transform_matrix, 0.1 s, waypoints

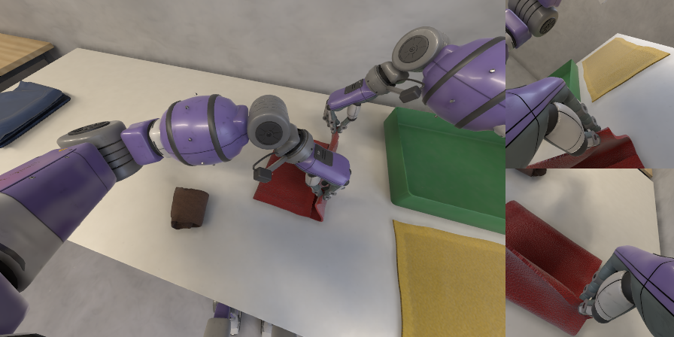R 552 -201 105, -5 -17 -98, 29 94 -18, 0, tips 16 38 125, 21 51 126, 4 52 125, -12 47 122. L 344 -141 106, -3 -22 -97, 17 96 -22, 0, tips 16 -38 124, 22 -51 126, 5 -48 125, -12 -47 122. Base. Head 5 58. Camera 160 6 482, 53 5 -85, 9 -100 0
right matrix: -0.957 0.287 -0.047 0.552 0.290 0.942 -0.171 -0.201 -0.004 -0.177 -0.984 0.105; gripper: 0.000; thumb: 0.016 0.038 0.125; index: 0.021 0.051 0.126; middle: 0.004 0.052 0.125; ring: -0.012 0.047 0.122
left matrix: -0.985 0.168 -0.031 0.344 0.171 0.960 -0.220 -0.141 -0.007 -0.222 -0.975 0.106; gripper: 0.000; thumb: 0.016 -0.038 0.124; index: 0.022 -0.051 0.126; middle: 0.005 -0.048 0.125; ring: -0.012 -0.047 0.122
base: 0.000 0.000 0.000
head: 0.088 1.012

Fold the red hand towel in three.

right matrix: -0.957 0.287 -0.044 0.555 0.290 0.943 -0.160 -0.162 -0.004 -0.166 -0.986 0.104; thumb: 0.021 0.078 0.101; index: 0.018 0.026 0.113; middle: 0.005 0.039 0.118; ring: -0.012 0.048 0.122
left matrix: -0.985 0.169 -0.045 0.357 0.175 0.945 -0.277 -0.101 -0.004 -0.281 -0.960 0.095; thumb: 0.021 -0.078 0.102; index: 0.017 -0.023 0.111; middle: 0.005 -0.037 0.118
base: 0.000 0.000 0.001
head: 0.105 1.005
